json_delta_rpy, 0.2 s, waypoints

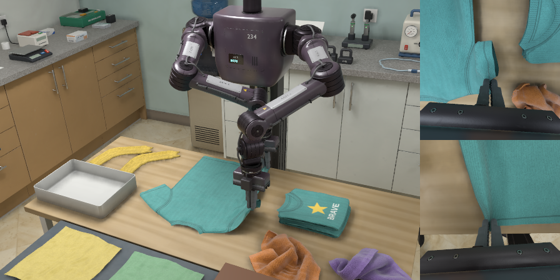R 247 136 36, 0 11 -99, 0 -99 -11, 4. L 564 206 80, 7 3 -100, 6 100 3, 3. Base. Camera 1690 683 985, -77 -42 -47, -46 89 -5

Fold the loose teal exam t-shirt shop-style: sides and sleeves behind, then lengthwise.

{"right": {"position": {"x": 0.1, "y": -5.3, "z": 5.3}, "rotation": {"roll": 1.7, "pitch": -0.1, "yaw": 0.0}, "grip": 0.03}, "left": {"position": {"x": 0.0, "y": -17.9, "z": 16.0}, "rotation": {"roll": 0.4, "pitch": -1.0, "yaw": 0.5}}}
